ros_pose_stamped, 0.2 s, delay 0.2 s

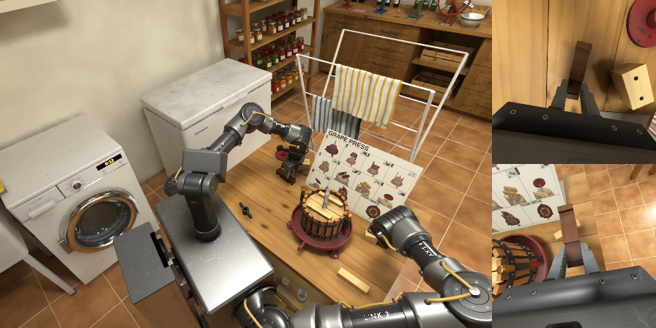R 595 -198 968, 56 16 -82, 27 -96 -1, 27. L 604 336 835, -3 20 -98, 99 13 0, 24. Base. Camera -54 -415 1825, 36 64 -68, 84 -53 -6
right_pose: {position: {x: 0.5946, y: -0.1980, z: 0.9680}, orientation: {x: -0.944, y: -0.129, z: -0.301, w: 0.044}}
right_gripper: {position: 0.0273}
left_pose: {position: {x: 0.6039, y: 0.3358, z: 0.8347}, orientation: {x: -0.657, y: -0.747, z: -0.066, w: 0.079}}
left_gripper: {position: 0.0240}
base: {forward: 0.0000, left: 0.0000, turn_left: 0.000}

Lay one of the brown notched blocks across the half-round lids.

right_pose: {position: {x: 0.5411, y: -0.1132, z: 1.0248}, orientation: {x: -0.946, y: -0.124, z: -0.298, w: 0.040}}
right_gripper: {position: 0.0001}
left_pose: {position: {x: 0.6040, y: 0.3363, z: 0.8341}, orientation: {x: -0.657, y: -0.747, z: -0.066, w: 0.078}}
